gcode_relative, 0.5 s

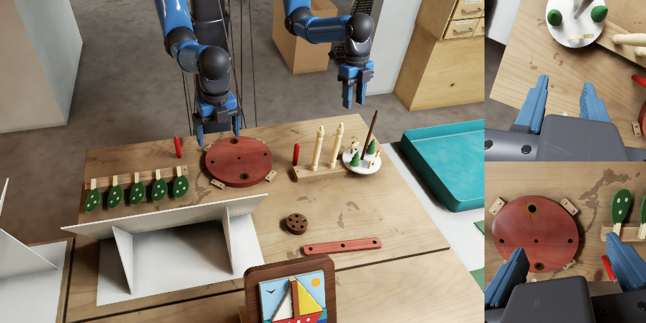R 580 -209 1063, 0 0 -100, 0 -100 0, 94. L 580 234 1052, 21 2 -98, 7 -100 0, 40. Base. Camera 1321 -444 1735, -65 27 -71, 38 92 0

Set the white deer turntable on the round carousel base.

T2 G91 G1 X26.9 Y-2.8 Z-0.9 A-0.6 B6.6 C0.0 S40.0
M100 (base) 0.0 0.5 0.0
